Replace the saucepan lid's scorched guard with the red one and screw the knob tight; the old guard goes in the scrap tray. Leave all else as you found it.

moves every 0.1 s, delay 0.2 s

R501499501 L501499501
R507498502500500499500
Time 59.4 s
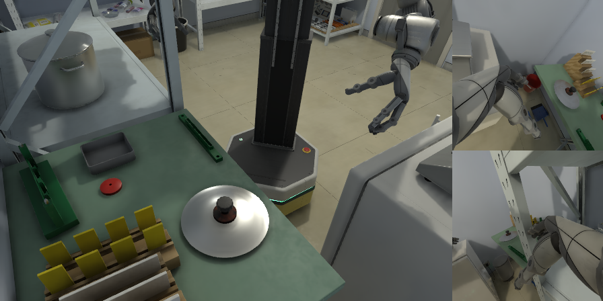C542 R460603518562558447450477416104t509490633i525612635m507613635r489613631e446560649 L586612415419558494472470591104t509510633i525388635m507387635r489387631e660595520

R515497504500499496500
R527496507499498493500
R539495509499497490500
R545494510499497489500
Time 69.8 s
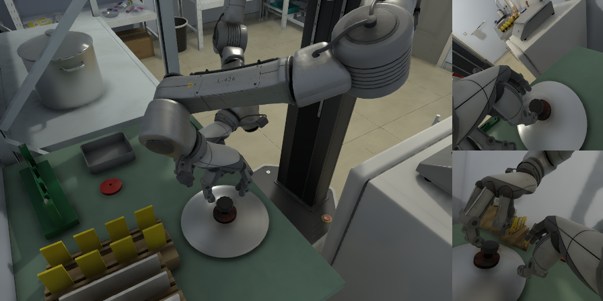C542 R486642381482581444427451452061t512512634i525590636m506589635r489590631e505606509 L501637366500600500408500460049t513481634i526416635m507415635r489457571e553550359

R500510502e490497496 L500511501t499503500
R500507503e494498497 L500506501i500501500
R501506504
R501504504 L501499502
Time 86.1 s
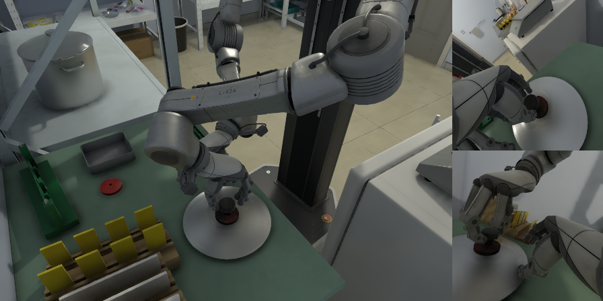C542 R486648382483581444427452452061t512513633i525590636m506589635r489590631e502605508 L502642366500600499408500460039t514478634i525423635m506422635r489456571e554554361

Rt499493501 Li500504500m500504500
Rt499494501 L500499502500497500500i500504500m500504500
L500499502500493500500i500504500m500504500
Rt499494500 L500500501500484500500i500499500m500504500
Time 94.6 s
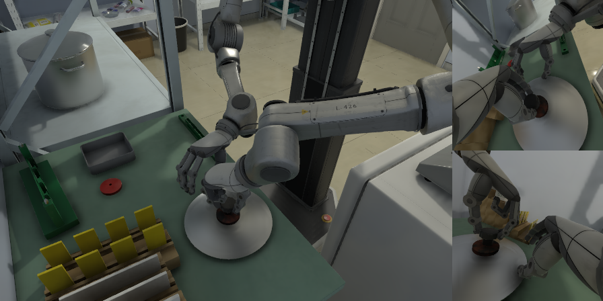C542 R486648382483581444427452452061t512512634i525590636m506589635r489590631e502605508 L501642365501600500593499463028t514475634i526430635m507432634r489454560e606564358

L500500504499454501500t501475493
L499500504499451501500t501475493
L499500504499447501500t501475493
L499500504498443501500t501475493
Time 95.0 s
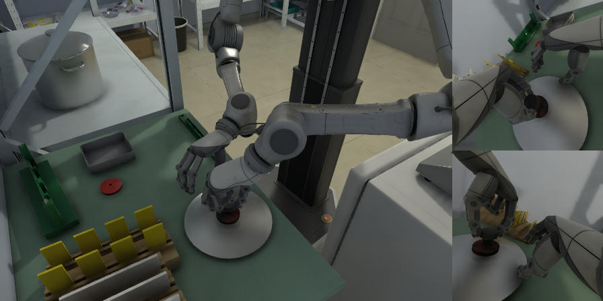C542 R486648382483581444427452452062t512512634i525590636m506589635r489590631e501605508 L501642365501600501596499527028t514476634i526430635m507433634r489453560e612587379

Rt499493501 L499500504498440500500t501475493
Rt499494501 L498500504499444500500t501476494e449529554
L498500504499465500500t500476493
L498500504499486499500t500477493
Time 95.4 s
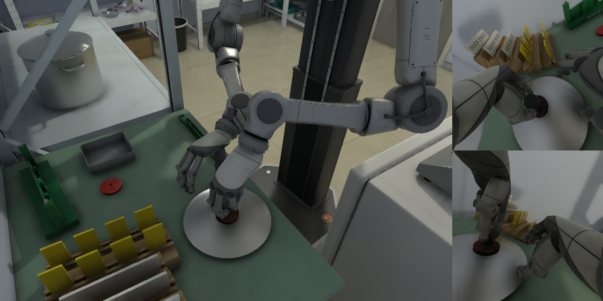C542 R486648383483581444427452452061t512512634i525590636m506589635r489590631e501605508 L501642365499600501537500593028t514475634i526429635m507432634r489453560e597604405

Lt500478494i498513496
Lt500478494
L499500503500501500500t500483496i498510497m500508497
Rt499492499 L499499504500503500500t500494499i499503499m500503499
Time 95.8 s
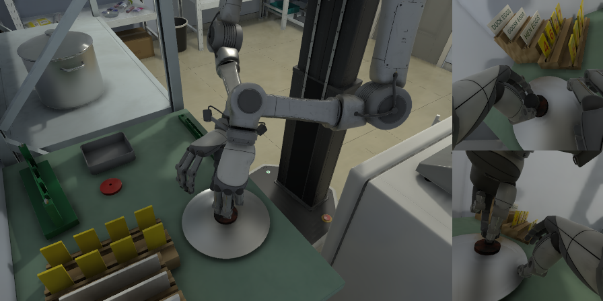C542 R486648383483581444427452452061t512513634i525590636m506589635r489590631e501605508 L501642365500600500524500597028t515474634i526429635m507431635r489453560e593605408

L499498504500506500500t500501500i500499500m500499500
L499498503500513500500
L499498503500522500500t500501500
L499494503500535500500t500501500i500501500m500500499e529483467
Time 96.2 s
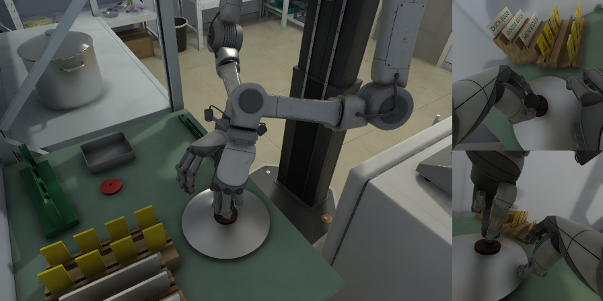C542 R486648383483581444427452452061t512513634i525590636m506589635r489590631e501605508 L501642365500600499530501595031t514475634i526426635m506429635r489453560e596605406

L499490502500546500500t499503500i500499500m500499499e536471451
L500487502501554500500t499506500i500493500m500493499r500501503
L500488502501558500500t499506500i500492500m500489500r500503506
L500492501501559500500t500503501i499495500m500492501r500503507
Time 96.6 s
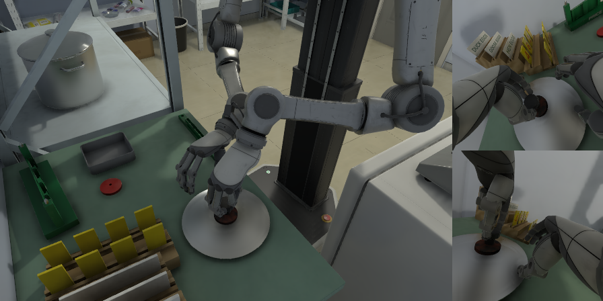C542 R486648382483581444427452452061t512512634i525590636m506589635r489590631e502605508 L500640365501600499576500565035t514477634i526425635m506426635r489453561e609594388

L499496501501559500500r500502506
L500497500502555500500t500499500r500500504
L501497499502551500500m500501500r500500503e470440454
L501498499501551500500
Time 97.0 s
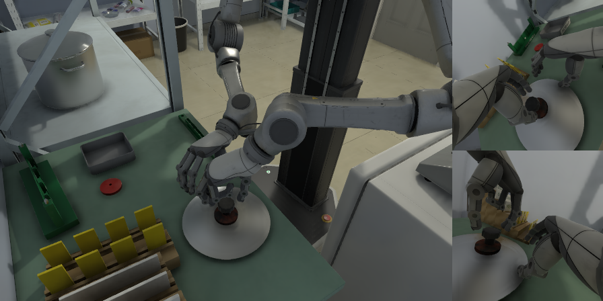C542 R486648382483581444427452452061t512512634i525590636m506589635r489590631e502605508 L500638366501600498599499485048t513481634i525418636m506417635r489457569e609567361

L500497501501553500500
Rt499493501 L499496503502555500500
L499496504502557499500
L499497503501559499500
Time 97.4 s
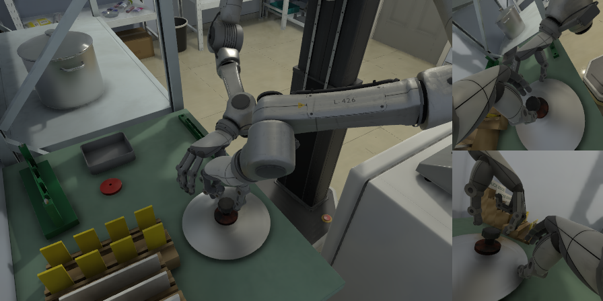C542 R486648382483581444427452452061t512512634i525590636m506589635r489590631e502605508 L501638365500600498562499422046t513480634i525418636m506418635r489457571e592555352

L499498502500559499500
L500499502500559499500
L501498502500559498500e446495512
Rt499492499 L501500502499556498500
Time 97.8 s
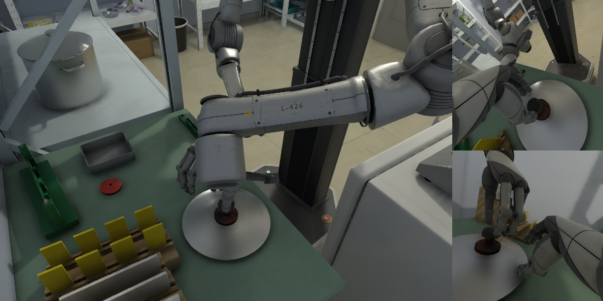C542 R487648382483581444427452452060t512513634i525590636m506589635r489590631e502605508 L501638366498600500483499401046t513480634i525418636m506418635r489457571e570555355

Rt499491499 L500505501499552499500
L500509501499541499500
L500509501499529499500
L501507501499517499500
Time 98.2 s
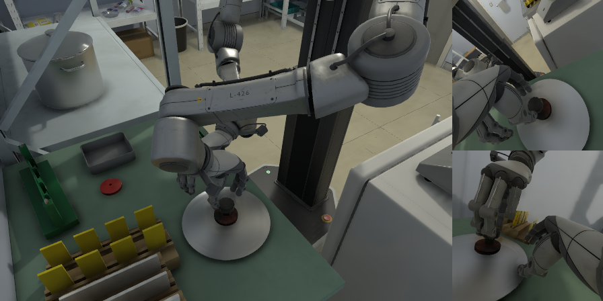C542 R486648382483581444427452452060t512513634i525590636m506589635r489590631e502605508 L501639366499600501419499442046t513480634i525418636m506418635r489457571e556554360

L500503501
Rt499491500
hold
hold
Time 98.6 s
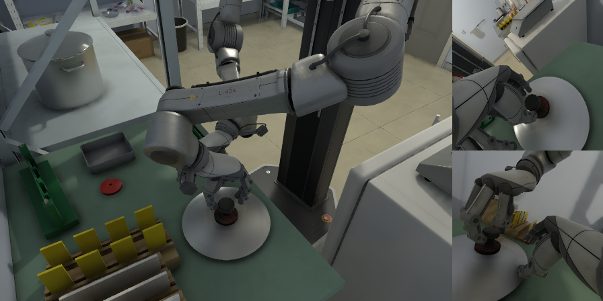C542 R486648382483581444427452452061t512513634i525590636m506589635r489590631e502605508 L501642366500600500408500460046t513480634i525418636m506418635r489457571e554555361

L500499501t500497500i500504500m500504500
L501500500t501496500i500505500m500505500
Lt501496500i500505500m500505500
Lt501496500i500505500m500505500
Lt500501500i500505500m500505500
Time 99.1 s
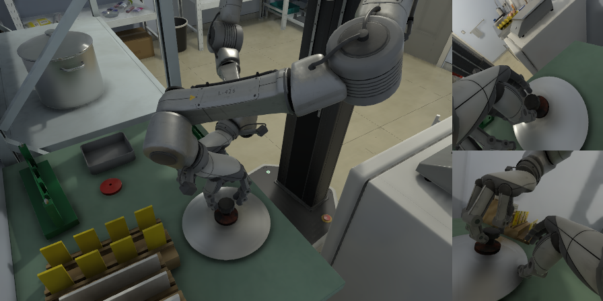C542 R486648382483581444427452452061t512513634i525590636m506589635r489590631e502605508 L501642366500600500408500460039t514478634i525423636m506423635r489457571e554555361

Li500505500m500505500
Li500505500m500505500
L500500501i500506500m500505500
L500500501500497500500i500500499m500505500
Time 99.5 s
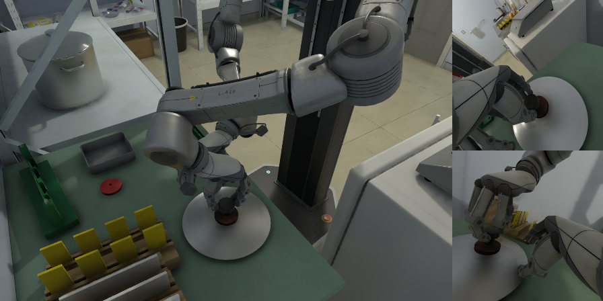C542 R487648382483581444427452452061t512513634i525590636m506589635r489590631e502605508 L501642366500600500408500460034t514479634i525429636m506429635r489457571e554555361

L499500501500493500500i500499499m500505500
L499500501500484500500t501490498i499506498m500503498r500500499
L500500501500475500500t502482497i499511498m500507496r500500497e505500498
L500500501500462500500t502478495i499513497m500509495
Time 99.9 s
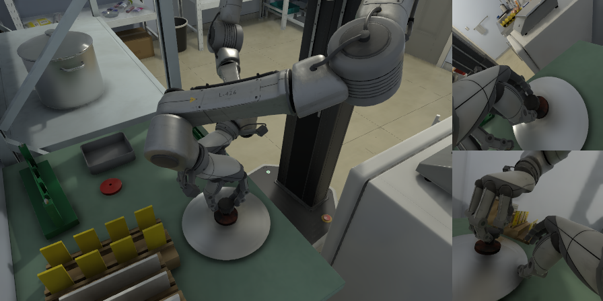C542 R486648382483581444427452452061t512513634i525590636m506589635r489590631e502605508 L501642366500600500414500449031t514478634i526430635m506432636r489457571e554556361

L500499501500451500500t502476495i498513497m500510496r500500497
L501500501500444501500t502474493i497514496r500500497
L501500500500442501500t502474493r500500497e548505489
L501500500500441501500t502474493r500499497
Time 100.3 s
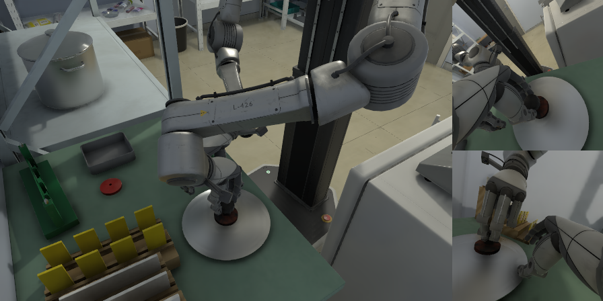C542 R486648382483581444427452452061t512512634i525590636m506589635r489590631e502605508 L500642366500600499463499407028t514477634i526431636m507434634r489456567e565557358

L501500500500441501500t502474493r500499497
L501500500500444501500t502474493r500499497e553501495
L502500501501448501500t502474493r500499497
L501500501500454501500t502474493
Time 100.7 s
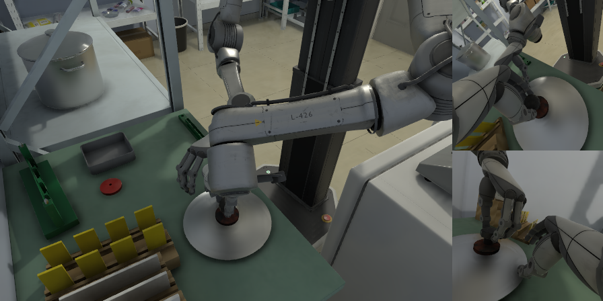C542 R487648382483581444427452452061t512512634i525590636m506589635r489590631e502605508 L500642365501600499545498411028t514477634i526431636m507434635r489455563e587558354

L501501502500458501500t502474493r500499499
L501501502500458502500t502474493r500499499e535519514
L501500503500458502500t502474493
L500500504499457501500t502474493m499508497
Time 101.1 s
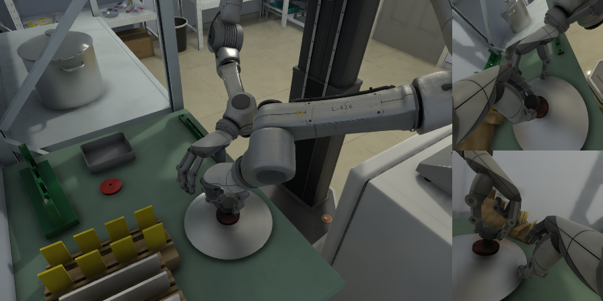C542 R487648382483581444427452452062t512512634i525590636m506589635r489590631e502605508 L500642365501600500593499463028t514477634i526431636m507434635r489454560e603561356

L499501504499456501500t502474493e520557547
Rt499493500 L499500504499454501500t502474493e511562557
L499500504499451501500t502473493e499560562
L499501504499446501500t502474493
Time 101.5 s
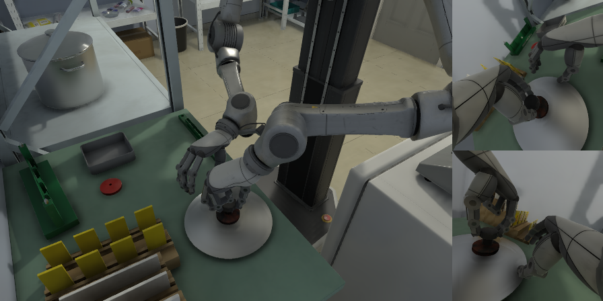C542 R486648383483581444427452452062t512512634i525590636m506589635r489590631e501605508 L501642365501600500598499518028t514477634i525431636m506434635r489454560e612581373

L499501505499443501500t502474493m500509496
L499501505499441500500t502474493e456540564
L499501505499444499500t502474493e449528553
Rt499494501 L498500505499464499500t502474493
